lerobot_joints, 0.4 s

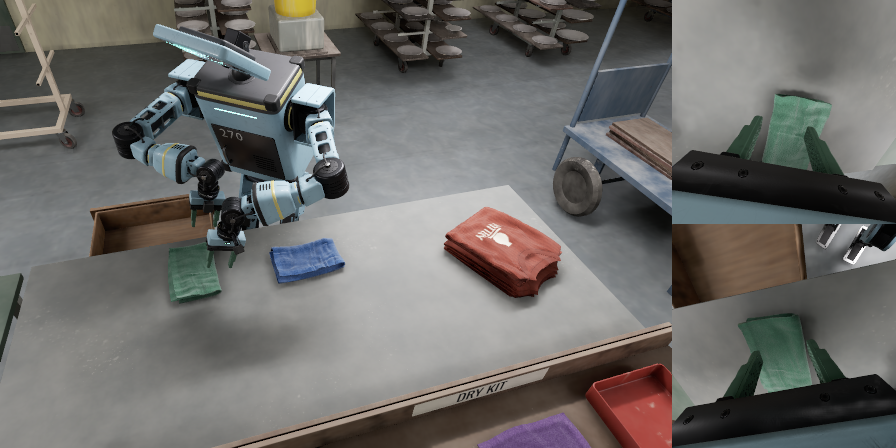R joints 101 8 -98 103 74 -95 55, 403 -1 940, 17 -18 -97, -63 73 -25, 62. L joints 104 38 -102 97 82 -58 -79, 537 145 926, 21 -24 -95, 62 -72 32, 59. Torso joints 478. Base. Camera 1358 849 2004, -70 -27 -66, -37 93 3
{"right_j1.pos": 101.1, "right_j2.pos": 8.0, "right_j3.pos": -97.7, "right_j4.pos": 102.8, "right_j5.pos": 73.7, "right_j6.pos": -94.6, "right_j7.pos": 54.9, "right_grip.pos": 57, "left_j1.pos": 103.9, "left_j2.pos": 38.3, "left_j3.pos": -102.5, "left_j4.pos": 96.6, "left_j5.pos": 82.2, "left_j6.pos": -57.8, "left_j7.pos": -78.7, "left_grip.pos": 54, "t1.pos": 477.7, "forward.pos": 0.0, "left.pos": 0.0, "turn_left.pos": 0.0}

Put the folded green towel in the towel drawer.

{"right_j1.pos": 97.1, "right_j2.pos": 5.5, "right_j3.pos": -103.1, "right_j4.pos": 98.9, "right_j5.pos": 67.6, "right_j6.pos": -92.2, "right_j7.pos": 55.7, "right_grip.pos": 57, "left_j1.pos": 100.1, "left_j2.pos": 34.1, "left_j3.pos": -104.6, "left_j4.pos": 91.7, "left_j5.pos": 79.6, "left_j6.pos": -52.8, "left_j7.pos": -78.3, "left_grip.pos": 54, "t1.pos": 478.4, "forward.pos": 0.0, "left.pos": 0.0, "turn_left.pos": 0.0}
